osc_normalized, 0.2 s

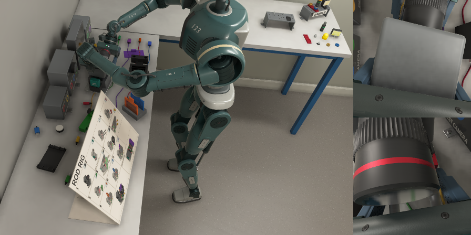R 495 -172 45, 26 71 -65, 94 -33 0, 75. L 519 -99 102, -15 -43 -89, -94 33 0, 82. Base. Camera 400 1108 1226, -15 -62 -77, -99 12 10

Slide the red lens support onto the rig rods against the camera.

[-0.013, -0.035, 0.000, 0.000, 0.000, 0.000, -0.36, 0.000, 0.000, 0.000, 0.000, 0.000, 0.000, -0.27, 0.000, 0.000, 0.000]
